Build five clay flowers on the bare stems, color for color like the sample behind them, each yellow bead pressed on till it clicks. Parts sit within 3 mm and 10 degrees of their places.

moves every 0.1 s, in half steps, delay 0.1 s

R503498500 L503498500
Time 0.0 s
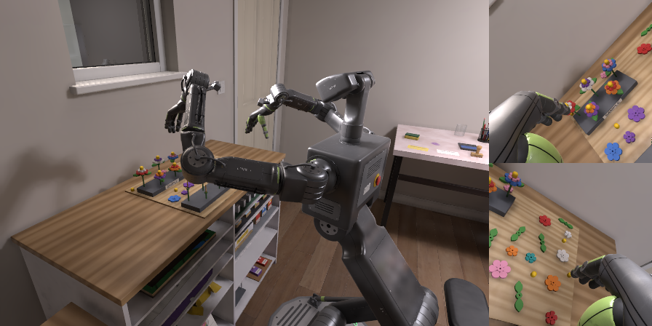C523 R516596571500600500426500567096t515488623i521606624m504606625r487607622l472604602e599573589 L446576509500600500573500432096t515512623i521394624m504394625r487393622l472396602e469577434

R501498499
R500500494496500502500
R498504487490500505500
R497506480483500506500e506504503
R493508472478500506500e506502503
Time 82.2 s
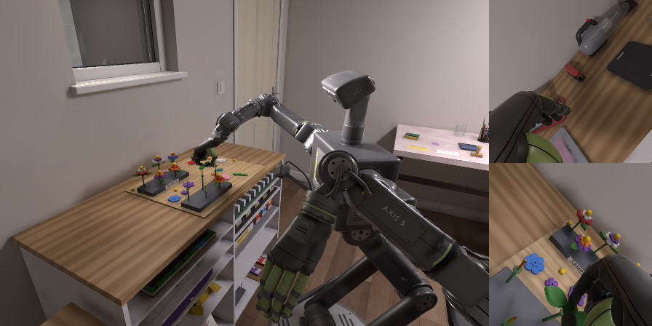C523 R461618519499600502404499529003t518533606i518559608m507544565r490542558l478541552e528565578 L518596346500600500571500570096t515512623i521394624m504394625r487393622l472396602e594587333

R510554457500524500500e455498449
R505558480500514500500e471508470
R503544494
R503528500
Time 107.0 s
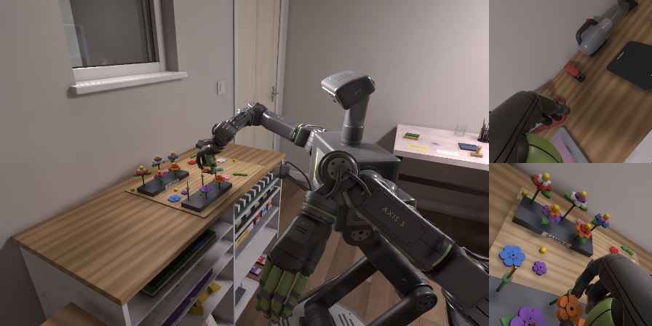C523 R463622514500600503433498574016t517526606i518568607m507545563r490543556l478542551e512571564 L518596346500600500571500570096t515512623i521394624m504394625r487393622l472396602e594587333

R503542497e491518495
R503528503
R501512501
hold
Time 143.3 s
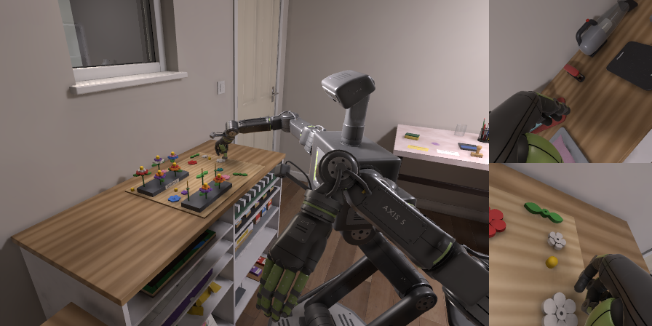C523 R471648622501600500450500586029t516516607i516578608m506543574r490540566l479539559e559590598 L518596347500600500571500570096t515512623i521394624m504394625r487393622l472396602e594587333

hold
R500498497
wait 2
R500498500
R500502500
R500510500
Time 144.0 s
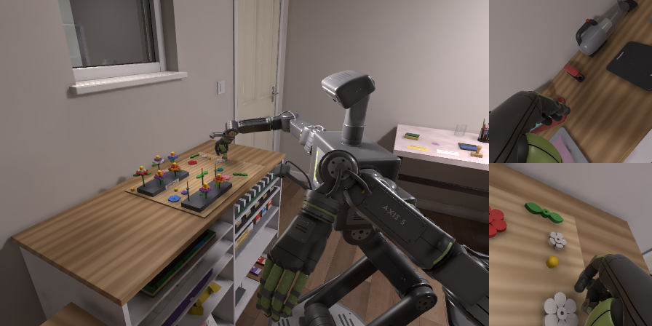C523 R470648622501600500450500586029t516516607i516578608m506543574r490540566l479539559e559590598 L518596347500600500571500570096t515512623i521394624m504394625r487393622l472396602e594587333

R500518500501500501500
R500522500
R501520499
R500516500
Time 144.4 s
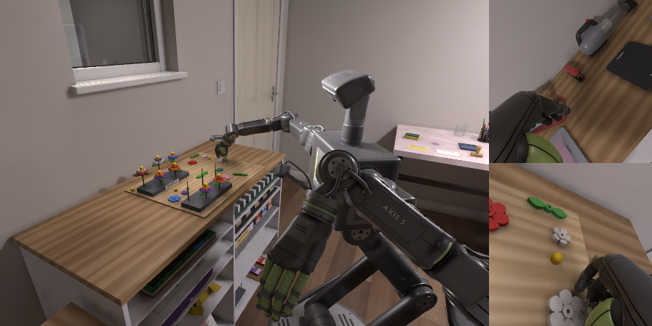C523 R470653622501600501450500586029t516516607i516578608m506543574r490540566l479539559e559590598 L518596347500600500571500570096t515512623i521394624m504394625r487393622l472396602e594587333

R500510500
R501506499
R501504499
Rt500499500
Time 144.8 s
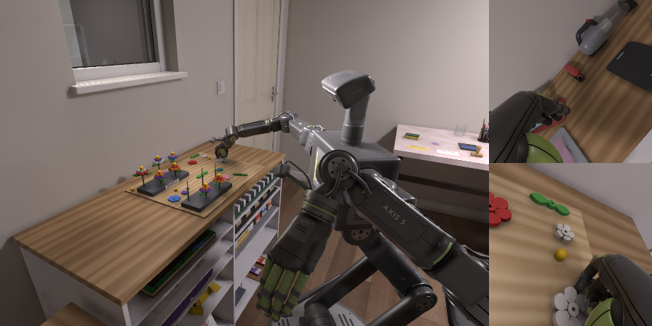C523 R470655622500600501450499586029t516517607i516578607m506543574r490540566l479539559e558590598 L518596347500600500571500570096t515512623i521394624m504394625r487393622l472396602e594587333

hold
Rt501505500i501495500
hold
Ri501495500
Rt500501500i500498500
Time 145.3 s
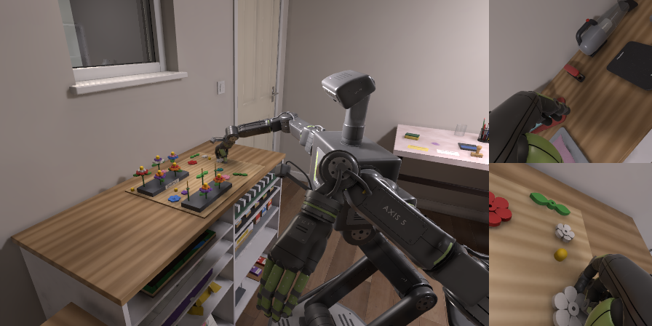C523 R470655622500600501450499586026t516519607i517575608m506543574r490540566l479539559e558590598 L518596347500600500571500570096t515512623i521394624m504394625r487393622l472396602e594587333

Rt500503499i500496499m500500498r500500498l500500499
Rt500506498i500494498m500500497r500500497l500500497
Rm500500497
Ri501493499m500500497r500500497l501501497
Rm500500497r500500497
Rm500500497r500500497l501501498
Rm500500497r500500497l500500498
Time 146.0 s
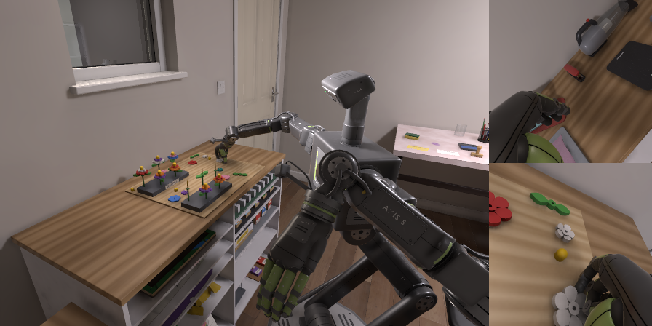C523 R470655622500600501450499586024t516520606i516575607m506544568r490540561l479540555e558590598 L518596347500600500571500570096t515512623i521394624m504394625r487393622l472396602e594587333

R501500501
R503492500m500500497r500501497l500500498
R501482496
R497464483500498500500
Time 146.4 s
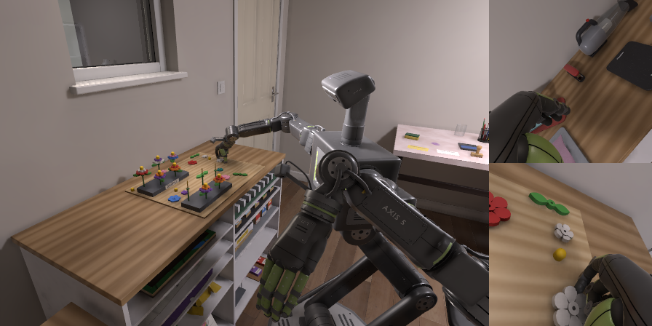C523 R471654622500600501450500586024t516520606i516575608m506544565r491541558l479540552e559590598 L518596347500600500571500570096t515512623i521394624m504394625r487393622l472396602e594587333

R495452468500496500500m500501498r499501499l500501499
R491446445500492500500
R489444424500488500500
R487446411500486500500r500502499l500501499
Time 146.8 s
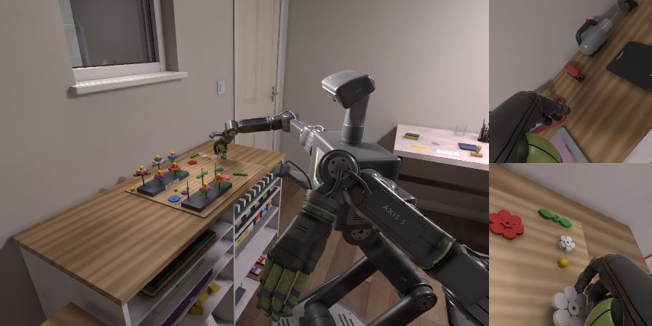C523 R469644613500600501446499584025t516520606i516575608m506545563r490542556l479541551e560590598 L518596347500600500571500570096t515512623i521394624m504394625r487393622l472396602e594587333

R486450407500484500500
R486454404500484500500
R487458403500484500500
R487460400500484500500
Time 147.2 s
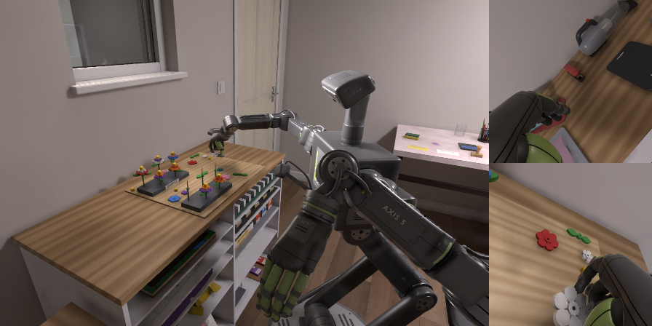C523 R466634593500600501437499577025t516520606i516575608m506545563r490543556l478542551e557588598 L518596347500600500571500570096t515512623i521394624m504394625r487393622l472396602e594587333

R487462400499484499500e461476486
R486464401499484499500e461472486
R487466400500484500500e457472482
R487470400500484500500
